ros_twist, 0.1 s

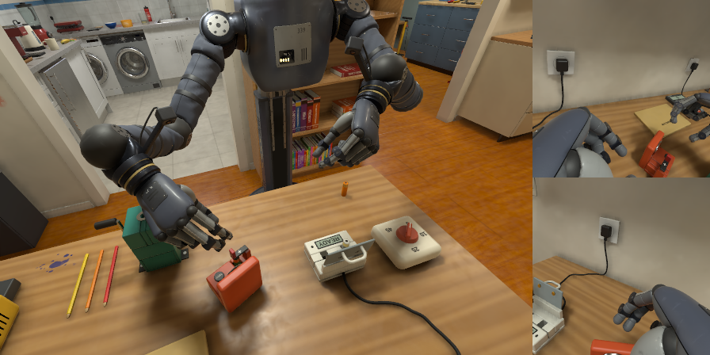R 628 -351 180, 4 53 -85, 97 19 16, 42, tips 15 19 124, 24 76 125, 6 75 125, -10 40 66, -21 39 60. L 577 -127 238, -11 -75 -65, -98 19 -4, 12, tips 15 -28 125, 15 -66 125, 6 -44 74, -10 -40 66, -22 -39 59. Camera 922 -329 513, -75 19 -63, 30 95 -7

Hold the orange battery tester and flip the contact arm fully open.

right_twist: {linear: {x: 0.086, y: 0.024, z: -0.066}, angular: {x: -0.76, y: 0.07, z: 0.33}}
right_gripper: {position: 0.042}
right_thumb: {thumb_x: 0.000, thumb_y: 0.000, thumb_z: 0.000}
right_index: {index_x: 0.000, index_y: 0.000, index_z: 0.000}
right_middle: {middle_x: 0.000, middle_y: 0.000, middle_z: 0.000}
right_ring: {ring_x: 0.000, ring_y: 0.000, ring_z: 0.000}
right_little: {little_x: 0.000, little_y: 0.000, little_z: 0.000}
left_twist: {linear: {x: 0.032, y: -0.130, z: -0.056}, angular: {x: 0.58, y: -0.23, z: -0.17}}
left_gripper: {position: 0.012}
left_thumb: {thumb_x: 0.000, thumb_y: 0.000, thumb_z: 0.000}
left_index: {index_x: 0.000, index_y: 0.000, index_z: 0.000}
left_middle: {middle_x: 0.000, middle_y: 0.000, middle_z: 0.000}
left_ring: {ring_x: 0.000, ring_y: 0.000, ring_z: 0.000}
left_little: {little_x: 0.000, little_y: 0.000, little_z: 0.000}
